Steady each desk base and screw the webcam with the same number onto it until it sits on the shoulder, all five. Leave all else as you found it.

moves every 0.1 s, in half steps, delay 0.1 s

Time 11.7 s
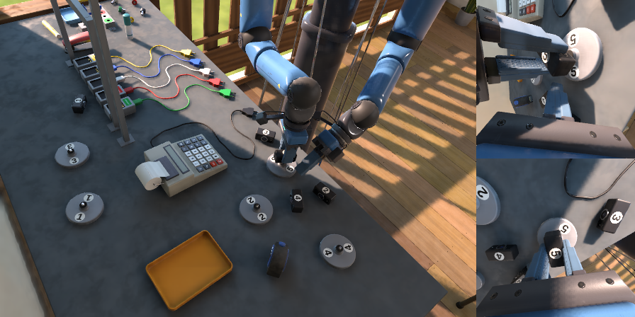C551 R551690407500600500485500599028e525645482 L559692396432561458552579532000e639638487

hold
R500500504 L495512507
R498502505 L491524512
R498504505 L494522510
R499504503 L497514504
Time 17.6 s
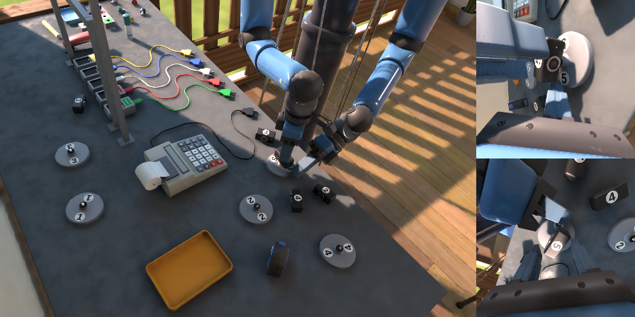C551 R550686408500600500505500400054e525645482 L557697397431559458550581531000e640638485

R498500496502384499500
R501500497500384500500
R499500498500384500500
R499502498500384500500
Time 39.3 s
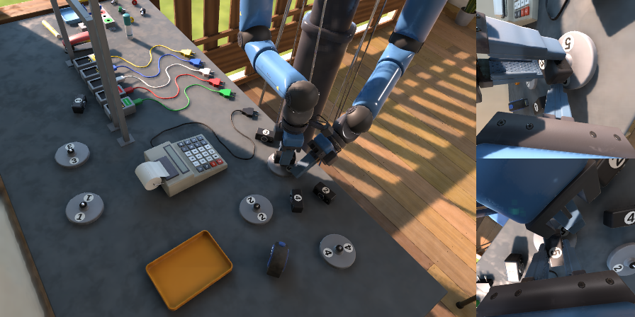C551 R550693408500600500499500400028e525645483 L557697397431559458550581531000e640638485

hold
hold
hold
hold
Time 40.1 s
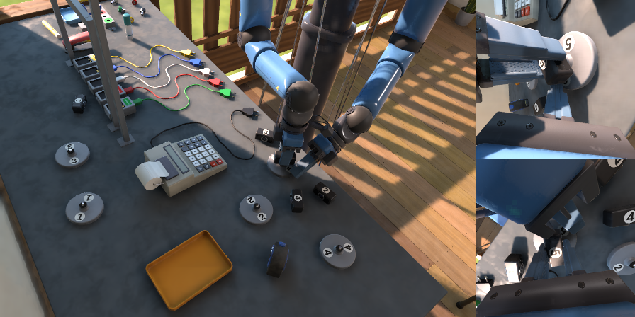C551 R550693408500600500499500400042e525645483 L557697397431558458549581531000e640638485

hold
L502498499
L502496499
L500494500
hold
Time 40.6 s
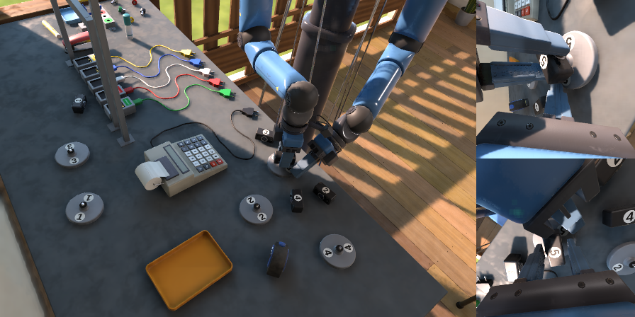C551 R550693408500600500499500400043e525645483 L557697397431559458550581531000e640638485

hold
R501498502 L502496499
R501478502499498498500 L514480501504500498500
R499456503496494497460 L532462505504502491540
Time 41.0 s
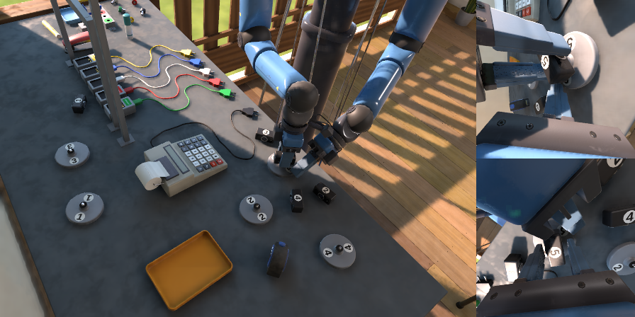C551 R550691408501600500500500400043e525645483 L558694397431560459550580532000e640638487

R498442508485482494460 L547456515500514470540
R496438514472470490460 L555460522496530447540
R494452519458460486500 L545472512499538436540
R493470524449452487500 L527484492505540434540
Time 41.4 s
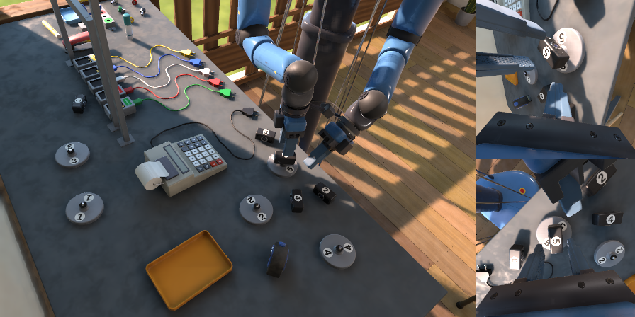C551 R550680410507599484516483403041e521646495 L568687400445577467575563522004e638637488

R494480526444454490466 L502492467511534441540
R493484524443460492500 L481496449516524450536
R493488524446466493500 L467498436516516459500
R495490523449474494500 L459500429517512465500
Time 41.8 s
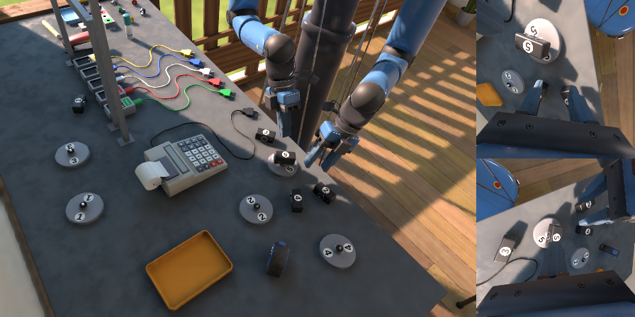C551 R548675416525584451543446428000e514642523 L567685392475596484596526506061e625646462

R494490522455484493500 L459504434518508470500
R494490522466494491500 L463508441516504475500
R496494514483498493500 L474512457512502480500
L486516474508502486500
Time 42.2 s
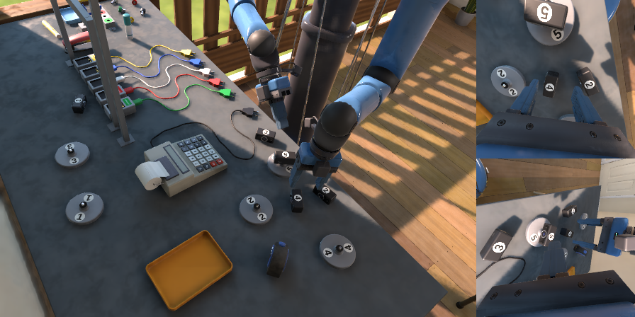C551 R547673421534565432546426451000e513636539 L559687378496600498600504503062e608645440

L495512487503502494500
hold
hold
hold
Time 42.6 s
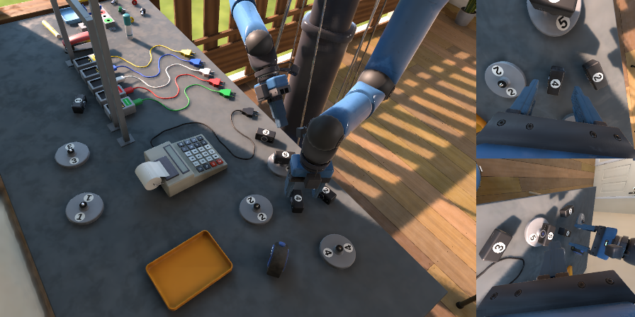C551 R547673421535565432545425452000e513636539 L558689376501600500600499502062e606644438

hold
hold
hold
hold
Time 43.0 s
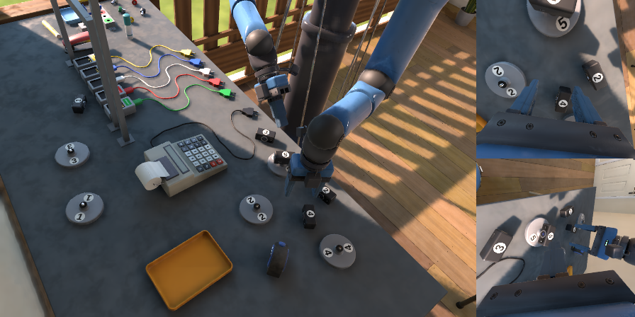C551 R547673421535565432545425452000e513636540 L558689376500600500600500502062e606644438

L500500500
L505494493500500500490
L513484477500502500500
L521490463500504500500
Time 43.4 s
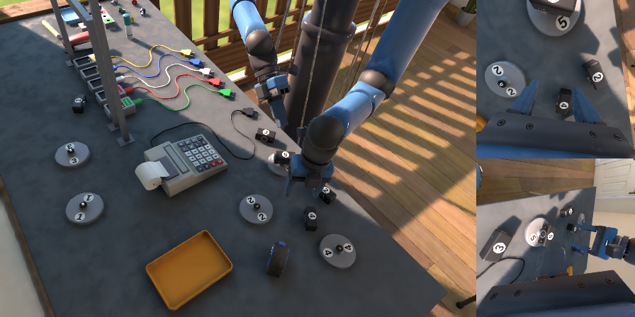C551 R547673421535565432545425452000e513636539 L559688375500600500600500501062e606644436

L527510453500504500500
L522530461
L513548482500502500500
L504550495
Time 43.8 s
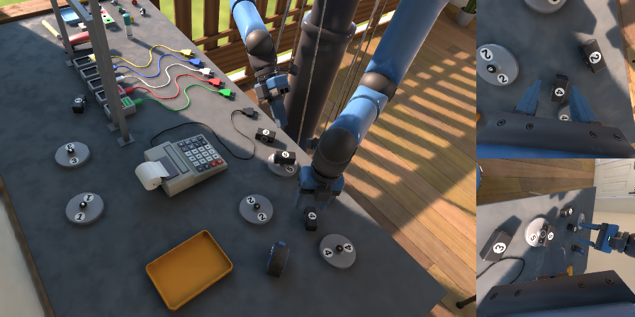C551 R547673421535565432545425452000e513636539 L563691366500600500600500499052e606643433

L501540502
L499524503
hold
L500502500
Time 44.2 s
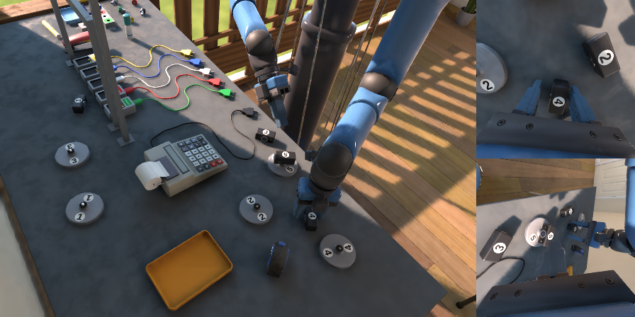C551 R547673421535565432545425452000e513636539 L563699366500600500600500498052e606643433

L502500499500500500460
L500500500500500500460
L500498500500500500460
L500498500500500500460
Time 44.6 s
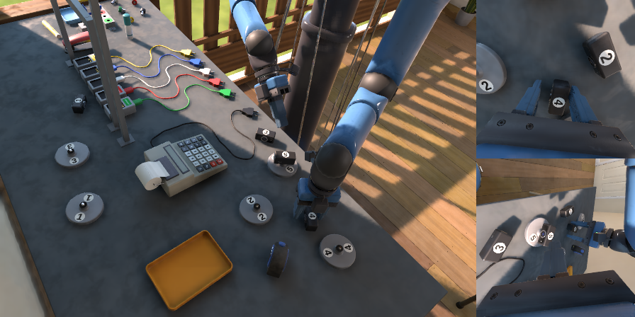C551 R547673421535565432545425452000e513636539 L564699366500600500600500498043e606643433

L500500500500500500465
hold
L500500500
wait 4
R510502485489482517500 L500484500500498500500
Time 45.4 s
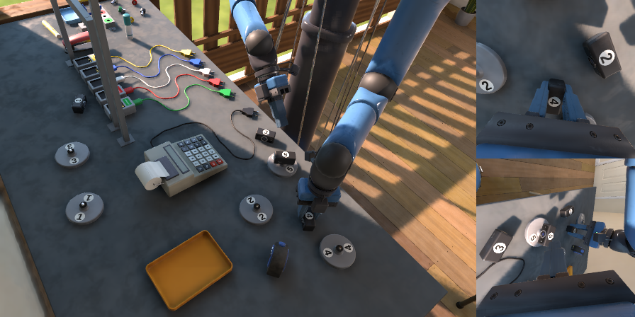C551 R547673421535565432545425452000e513636539 L564699366500600500600500498028e606643433

R520504471480462534500 L501468497498494501500
R526502461472448545500 L503458494498484501500
R530500454467440552500 L508454489498470501500
R532498450464438554500 L511460483496454502500
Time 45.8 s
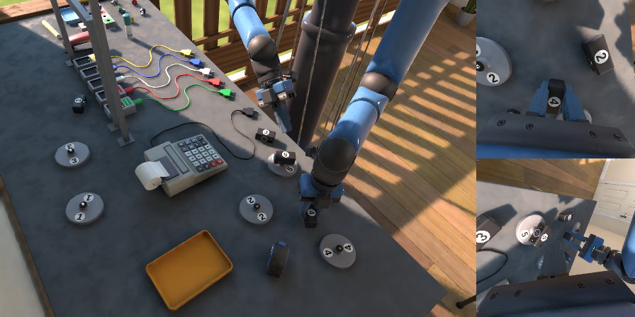C551 R551674414539563433575436483000e514640530 L564692365500600499600500508028e606643433

R533496452464438554500 L514470479497444504500
R533496452464438554500 L514478476497438504500
R534498449461436553500 L516486475499436503500
R535502447459438554500 L518490474499436503500
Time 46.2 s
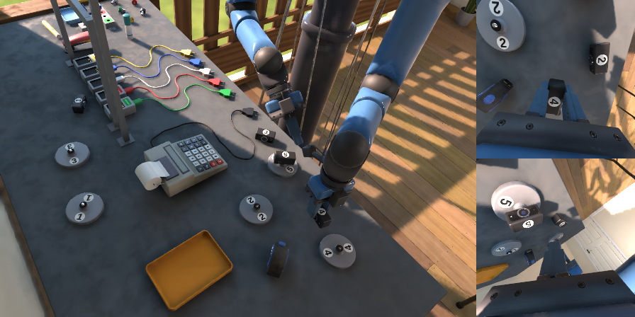C551 R560673401545561436588482545000e516644517 L568686359498600497583503555028e606643430

R537506443458438553500 L518492474497434504500
R540510439455438552500 L520494473499434503500
R541512437454438550500 L520494473499436503500
R542518436454440550500 L520496471501436502500
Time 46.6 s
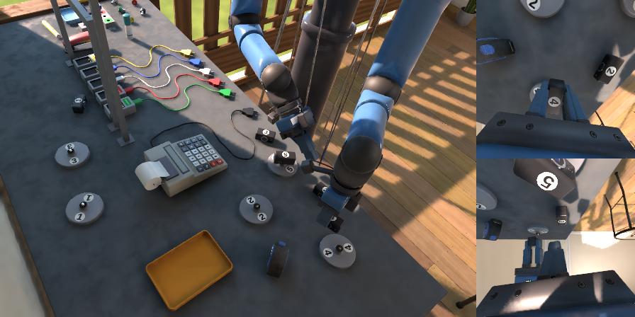C551 R567675389550560438560527575000e519646501 L571684354498600495551505586028e606642427

R543522433452440549500 L520498471501434502500
R544526430451440548500 L521500472503434501500
R546530429451440548500 L521500472503436501500
R546534429453444544500 L520504473503436501500
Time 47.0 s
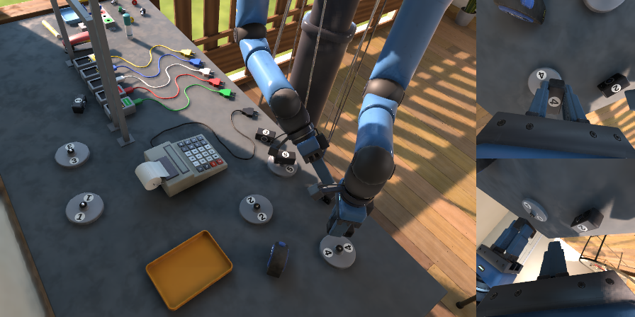C551 R579682372558558442498572569000e524645483 L577684347499600497496503600028e606640422

R542536431457450537500 L519508476504438500500
R534534438464460529500 L515514482504448500500
R526530447472470520500 L511516487502460499500
R517524461483482511500 L505518493502470499500
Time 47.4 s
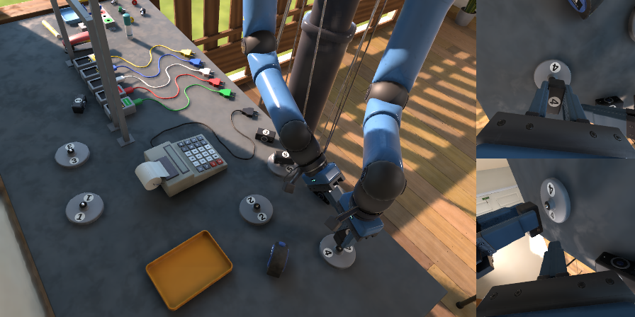C551 R586689359562556445464583543000e529640465 L580687343500600499460501592028e606638418

R510516472492490507500 L502516499500480500500
R504508486 L500510500500490500500
R501502497498500501500
hold
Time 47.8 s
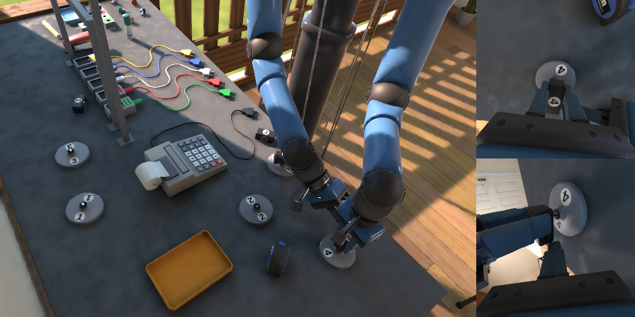C551 R588692353564555446458583536000e531638459 L580690342500600500449500586028e606638417

hold
R501504497 L491498496
R500508496 L481500490
R501514497 L482500492
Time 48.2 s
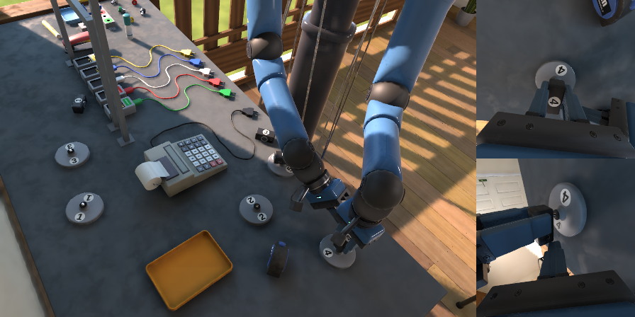C551 R588692353563555446458584535000e531637459 L579690341501600500449500586028e605637416

R501518497
R499516498 L498500501
R497512499 L500502500
R498510501 L500504500
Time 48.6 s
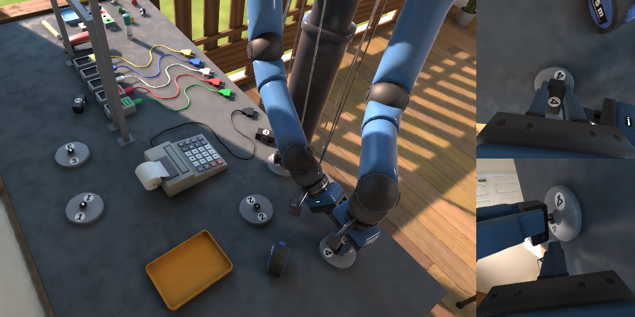C551 R588696352564555446458584535000e531636457 L577690340500600500449500586028e605637415

R498508501 L500504500
R500506500 L500504500
R500504500 L500504500
R500508500 L500504500
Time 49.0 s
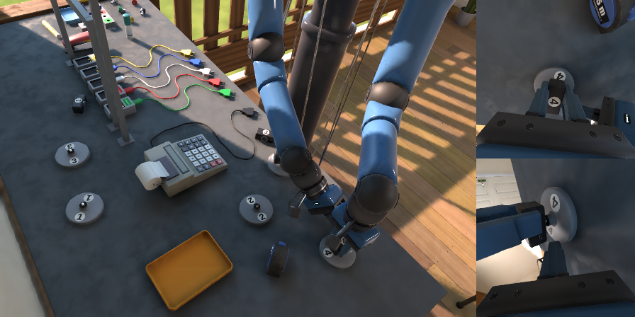C551 R588697352564555446458584535000e531636456 L577692340500600500449500586028e605637415

R500510500 L501506502
hold
R500512500
hold
